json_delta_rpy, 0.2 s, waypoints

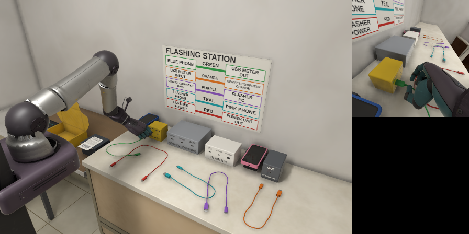R 637 44 983, 48 -6 -87, -2 -100 6, 4, tips 18 33 107, 18 61 108, 7 43 74, -10 40 66, -22 39 59. Base. Camera -261 -749 1723, 73 49 -47, 55 -84 -2

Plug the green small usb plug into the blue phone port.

{"arm": {"position": {"x": -22.2, "y": -0.7, "z": 16.9}, "rotation": {"roll": 1.8, "pitch": -4.0, "yaw": -5.6}, "grip": 0.00, "thumb": {"thumb_x": 0.0, "thumb_y": 3.0, "thumb_z": 0.0}, "index": {"index_x": 0.0, "index_y": -3.0, "index_z": 0.0}, "middle": {"middle_x": 0.0, "middle_y": 0.1, "middle_z": 0.2}, "ring": {"ring_x": 1.0, "ring_y": 0.0, "ring_z": 0.0}, "little": {"little_x": 0.5, "little_y": 0.2, "little_z": -0.2}}, "base": {"forward": 0.1, "left": 0.0, "turn_left": 0.0}}
